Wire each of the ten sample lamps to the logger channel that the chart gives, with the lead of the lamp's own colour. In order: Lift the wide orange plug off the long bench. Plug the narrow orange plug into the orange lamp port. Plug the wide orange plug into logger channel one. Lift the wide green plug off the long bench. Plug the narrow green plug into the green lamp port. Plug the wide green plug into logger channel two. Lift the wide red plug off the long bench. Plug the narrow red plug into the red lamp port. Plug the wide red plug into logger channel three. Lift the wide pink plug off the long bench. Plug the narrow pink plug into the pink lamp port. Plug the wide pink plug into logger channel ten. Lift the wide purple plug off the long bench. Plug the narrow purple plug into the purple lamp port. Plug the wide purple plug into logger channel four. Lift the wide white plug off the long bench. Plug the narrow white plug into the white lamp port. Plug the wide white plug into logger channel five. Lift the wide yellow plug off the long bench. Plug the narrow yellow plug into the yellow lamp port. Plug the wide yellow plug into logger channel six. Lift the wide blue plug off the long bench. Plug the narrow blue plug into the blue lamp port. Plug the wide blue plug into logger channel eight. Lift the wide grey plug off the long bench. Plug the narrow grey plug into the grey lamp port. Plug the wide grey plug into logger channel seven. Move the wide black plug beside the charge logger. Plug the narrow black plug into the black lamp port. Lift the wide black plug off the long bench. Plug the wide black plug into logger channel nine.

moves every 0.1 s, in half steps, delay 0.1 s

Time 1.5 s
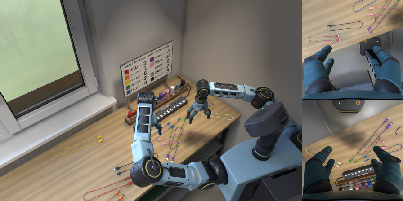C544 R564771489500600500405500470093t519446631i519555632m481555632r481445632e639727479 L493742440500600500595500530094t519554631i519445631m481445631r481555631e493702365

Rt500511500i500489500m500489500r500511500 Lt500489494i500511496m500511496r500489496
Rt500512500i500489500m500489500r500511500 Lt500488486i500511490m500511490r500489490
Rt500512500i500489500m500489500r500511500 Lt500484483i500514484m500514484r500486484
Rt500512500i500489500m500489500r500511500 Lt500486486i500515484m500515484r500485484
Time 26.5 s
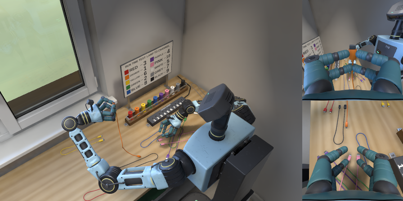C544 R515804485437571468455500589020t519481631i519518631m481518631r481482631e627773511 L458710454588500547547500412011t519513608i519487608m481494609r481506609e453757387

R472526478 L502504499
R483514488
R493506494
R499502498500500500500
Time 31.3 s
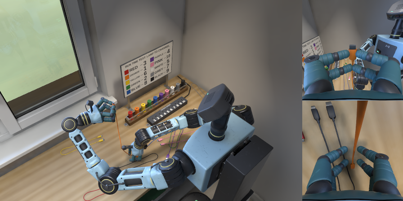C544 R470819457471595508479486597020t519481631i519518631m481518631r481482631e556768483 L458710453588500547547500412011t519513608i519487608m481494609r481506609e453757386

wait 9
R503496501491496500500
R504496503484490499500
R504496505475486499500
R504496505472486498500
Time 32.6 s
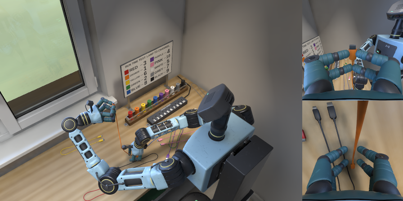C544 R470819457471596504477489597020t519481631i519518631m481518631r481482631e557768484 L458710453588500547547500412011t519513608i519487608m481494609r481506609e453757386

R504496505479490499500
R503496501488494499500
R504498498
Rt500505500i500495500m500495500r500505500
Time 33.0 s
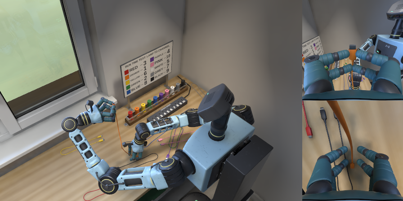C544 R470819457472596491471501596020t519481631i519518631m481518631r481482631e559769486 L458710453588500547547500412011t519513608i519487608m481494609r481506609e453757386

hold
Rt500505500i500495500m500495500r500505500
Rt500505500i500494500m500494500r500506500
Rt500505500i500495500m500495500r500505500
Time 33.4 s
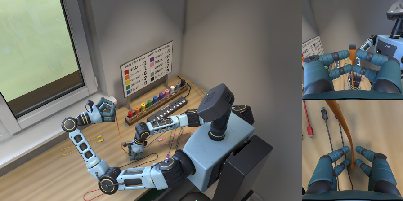C544 R470819457472596490471501596012t519486631i519514631m481514631r481486631e559769485 L458710453588500547547500412011t519513608i519487608m481494609r481506609e453757386

R503498501t500505500i500495500m500495500r500505500
Rt500505500i500494500m500494500r500506500
Rt500505500i500494500m500494500r500506500
Rt500502499i500496498m500496498r500504498
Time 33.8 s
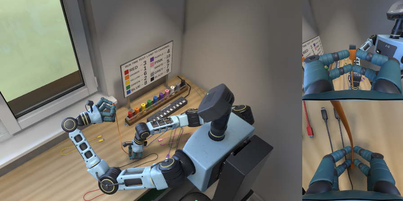C544 R470819457472596490471501596001t519492631i519509631m481510632r481490632e559769485 L458710453588500547547500412011t519513608i519487608m481494609r481506609e453757386

Rt500506497i500491496m500489495r500511495
Rt500510495i500485492m500483491r500517491
Rt500512495i500483492m500480491r500520491
Rm500481491r500519491
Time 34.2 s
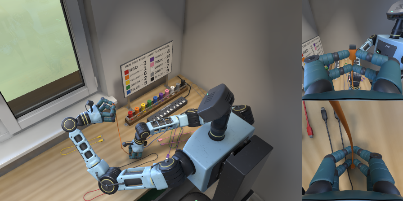C544 R470819457472596490471501596000t519494630i519506631m481508632r481492632e559769486 L458710453588500547547500412011t519513608i519487608m481494609r481506609e453757386

hold
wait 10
R503488501
R500472504 L503500501500498500500
R497444508 L495502509500492500500
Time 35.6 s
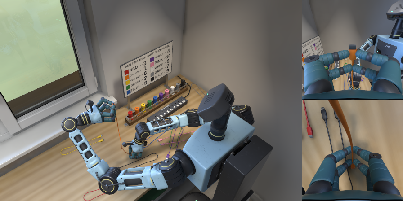C544 R470819457472596490471501596000t519495631i519506631m481508632r481492632e559769486 L458710453588500547547500412011t519513608i519487608m481494609r481506609e453757386

R493418512 L485504520500484500500
R492398515 L468508540500472500500
R490392520501502502500e483450515 L450512559500458500500
R496398537502510510500e499460531 L437516572500446500500
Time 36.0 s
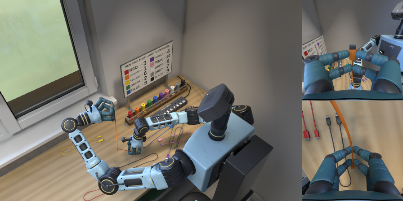C544 R469808459472595490471501596000t519495631i519506631m481508632r481492632e557765487 L455711456585500552552500415011t519513608i519487608m481494609r481506609e453757386

R504408560506522522500 L428520581500438500500
R518426589511538537500 L423520585501434502500
R527440613514550549500 L423520585501434502500
R534452628516560557500 L424518582501434502500
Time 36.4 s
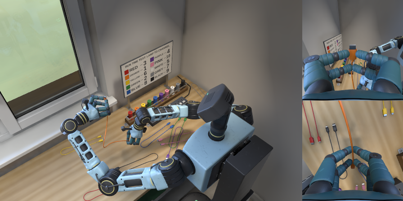C544 R468793467463593496480496598000t519495631i519506631m481508632r481492632e559761494 L444714469566500575575499434011t519513608i519487608m481494609r481506609e454758385

R538456632517564560500 L427518579500438500500
R538460632518564562500 L440514564500448500500
R538460632518564562500e588534540 L455510546500460500500
R538462632518564562500e578532529 L474504525
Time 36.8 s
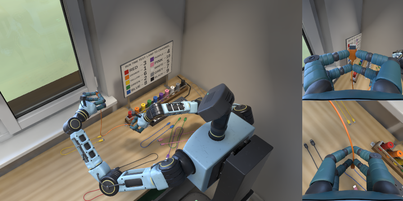C544 R473785488439576520516486598000t519495631i519506631m481508632r481492632e574767505 L432717482540500592592500460010t519513608i519487608m481494609r481506609e454759385

R538462632518566562500e568530518 L490502511e499498494
R539464630521566563500e556532507
R536466627520564561500e543542488
R524476621519558555500e526552470
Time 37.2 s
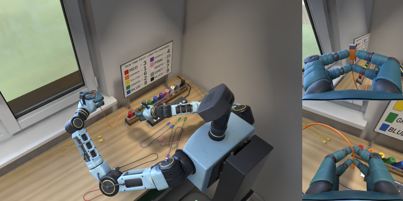C544 R478779509430551550552489584000t519495631i519506631m481508632r481492632e586772508 L428718486530500595595500470010t519513608i519487608m481494609r481506609e454759384

R512488614516548548500e507558455
R491510602511534532500e490554447
R473528588507520519500e478538453
R465540572504510509500e471524458
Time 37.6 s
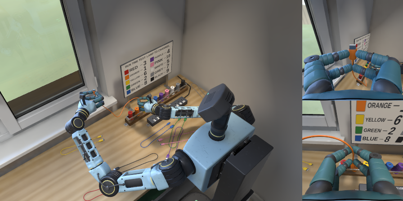C544 R481775528436528572575500566000t519495631i519506631m481508632r481492632e588779503 L428718486530500596596500470010t519513608i519487608m481494609r481506609e454759384

R467546556e472516465
R477542535e480512472
R487532519
R496522506
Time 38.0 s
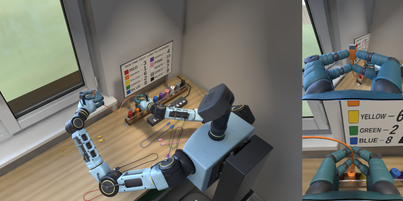C544 R475781538439524575578502563000t519495631i519506631m481508632r481492632e584783498 L428718486530500596596500470010t519513608i519487608m481494609r481506609e454759384

hold
hold
hold
hold
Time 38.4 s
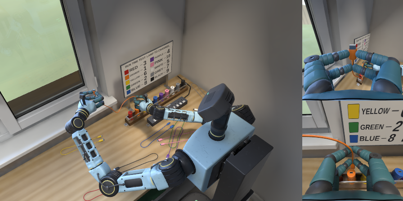C544 R474784539439524575578501563000t519495631i519506631m481508632r481492632e584784496 L428718486530500596596500470010t519513608i519487608m481494609r481506609e454759384

hold
hold
hold
hold
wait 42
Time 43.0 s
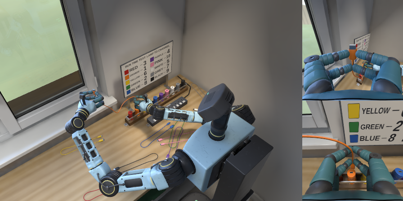C544 R474784539439524575578501563000t519495631i519506631m481508632r481492632e584784496 L428718486530500596596500470011t519513608i519487608m481494609r481506609e454759384

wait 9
R504500498503500501500
R504502494504500503500e498512487
R506506488506502504500e500520478
R506510484508502507500e502524471
R506514484508502507500e503522470
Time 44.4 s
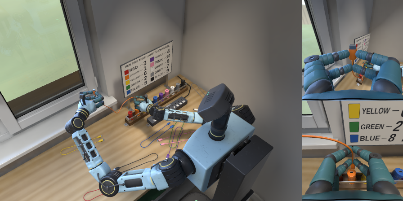C544 R474784539438522576578501563000t519495631i519506631m481508632r481492632e584785495 L428718486530500596596500470011t519513608i519487608m481494609r481506609e454759384

R506514488e502520472
R504512494504500505500e500516476
R502510499e497512479
R501506502
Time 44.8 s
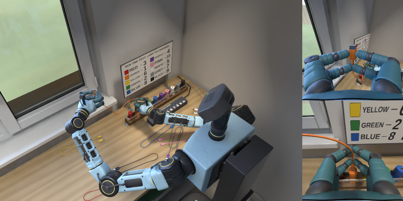C544 R475787537438518577578501562000t519495631i519506631m481508632r481492632e585788491 L428718486530500596596500470011t519513608i519487608m481494609r481506609e454759384

R502506504
R502504504
R499506503e494504487
R499506503e491506482
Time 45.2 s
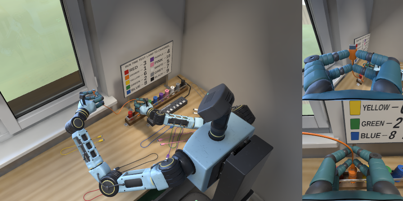C544 R475788537438517577578501562000t519495631i519506631m481508632r481492632e585789489 L428718486530500596596500470011t519513608i519487608m481494609r481506609e454759384

R499508503e492508479
R502508504
R503510501
R503510501
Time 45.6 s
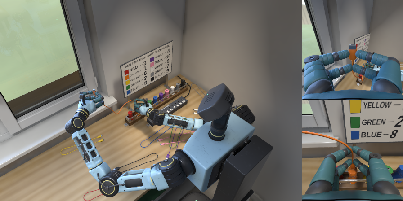C544 R474789538438517577578501563000t519495631i519506631m481508632r481492632e584790486 L428718486530500596596500470011t519513608i519487608m481494609r481506609e454759384

R503512501
R503516501
R503518501
R504520503
